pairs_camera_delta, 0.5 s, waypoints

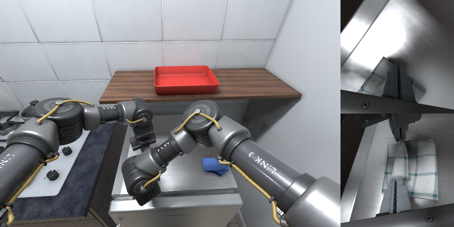R -120 255 656, -23 11 97, 95 -20 25, 2. L -135 184 748, -11 63 77, 88 -29 37, 2. Base. Head -4 39. Camera 1503, 0 -78 -63

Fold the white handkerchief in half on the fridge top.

R: position x=-18 y=+15 z=+11 rotation rx=+0.1 ry=-1.4 rz=-0.6 grip=+1 | L: position x=-16 y=+10 z=+9 rotation rx=-0.3 ry=-3.9 rz=-3.2 grip=+1 | base forward=+0 left=+0 turn_left=+0.0
